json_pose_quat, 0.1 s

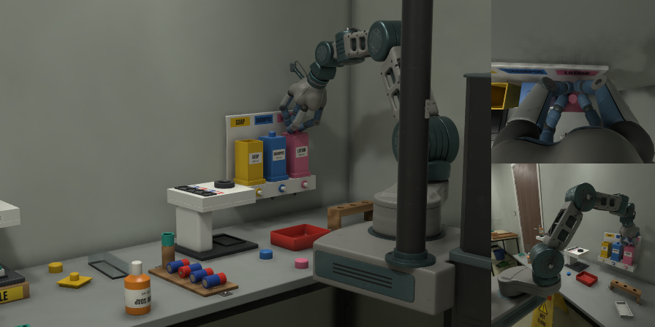R 688 -333 281, 63 -8 -77, -59 -69 -41, 15, tips 0 -9 156, 13 0 157, 0 25 157, -25 0 157. Base. Camera -803 1274 528, 71 -68 -16, -69 -72 -1
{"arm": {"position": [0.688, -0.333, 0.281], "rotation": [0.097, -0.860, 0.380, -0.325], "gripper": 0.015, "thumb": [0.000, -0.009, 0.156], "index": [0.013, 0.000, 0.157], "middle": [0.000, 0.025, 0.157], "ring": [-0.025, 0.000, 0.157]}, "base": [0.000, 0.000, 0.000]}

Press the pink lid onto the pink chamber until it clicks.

{"arm": {"position": [0.692, -0.336, 0.278], "rotation": [0.108, -0.863, 0.387, -0.307], "gripper": 0.001, "thumb": [0.000, -0.008, 0.156], "index": [0.011, 0.000, 0.155], "middle": [0.000, 0.021, 0.156], "ring": [-0.022, 0.000, 0.155]}}
